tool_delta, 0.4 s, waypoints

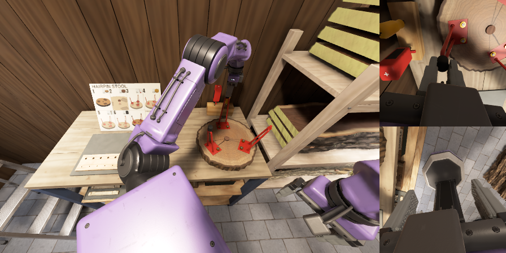R 284 387 48, 0 100 0, 53 0 -85, 94. L 217 406 603, 1 100 2, -25 2 -97, 20. Base. Head 58 49. Camera 665, 0 75 66, 100 0 0

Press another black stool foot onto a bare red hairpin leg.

R504498501500500500500 L502499501498500499518 B500500500
